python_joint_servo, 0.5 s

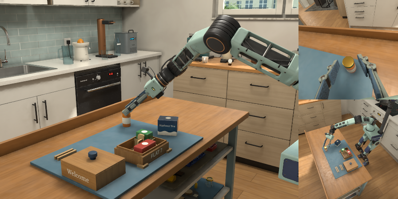R joints -27 60 -48 80 -76 -56 -100, 781 111 95, 59 45 -67, 61 -79 0, 60. Torso joints 365. Base. Camera -183 973 497, 67 -69 -27, -72 -70 -1
arm.servo_j([-0.466, 1.047, -0.842, 1.398, -1.325, -0.969, -1.742])
arm.gripper.move(0.060)
torso.move(0.365)
base.move(0.000, 0.000, 0.000)

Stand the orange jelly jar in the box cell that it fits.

arm.servo_j([-0.466, 1.049, -0.840, 1.400, -1.320, -0.968, -1.747])
arm.gripper.move(0.032)
